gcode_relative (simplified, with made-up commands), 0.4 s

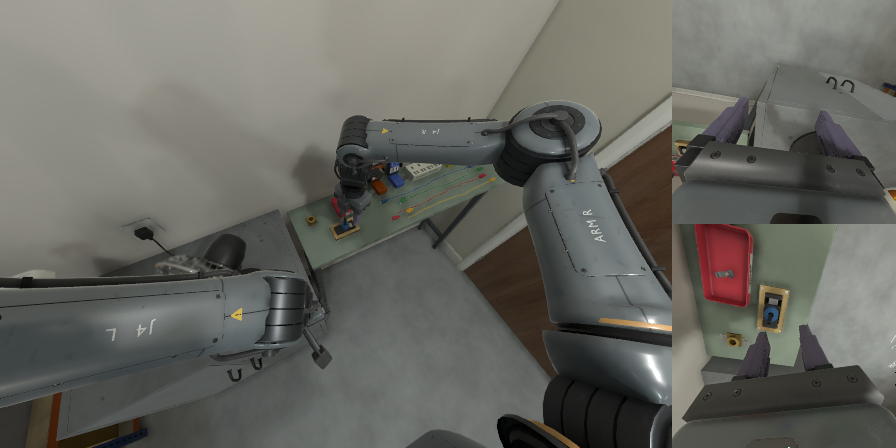R 547 -239 127, 0 0 -100, -93 -36 0, 42. L 321 5 137, 0 0 -100, 0 100 0, 94. Camera 221 -30 708, 47 -23 -85, -44 -90 0

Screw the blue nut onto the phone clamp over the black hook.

T1 G91 G1 X-6.2 Y0.0 Z0.6 A-0.1 B-0.1 C1.0 S42.3
